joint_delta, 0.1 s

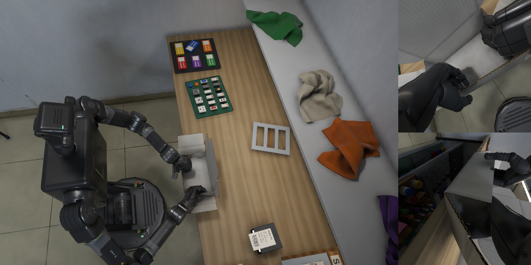R joints 23 40 -54 96 41 -17 -66, 492 -118 832, 82 2 -57, -2 100 0, 0, tips 13 41 124, 21 53 125, 3 52 125, -13 52 121, -28 50 109. L joints 33 14 -55 101 17 -95 57, 401 25 850, -26 0 -97, -97 0 26, 21, tips 15 -30 124, 22 -67 125, 2 -66 126, -13 -64 121, -28 -66 109. Torso joints 376. Base. Camera 363 -472 2234, 11 46 -88, 98 -17 3

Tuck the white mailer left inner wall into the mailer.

R495496493481496521490500t506533483i499485494m501490495r501497499l501501500 L504498502500503496499502t500503500i500500501m502499500r500497501l500497500 B500500500
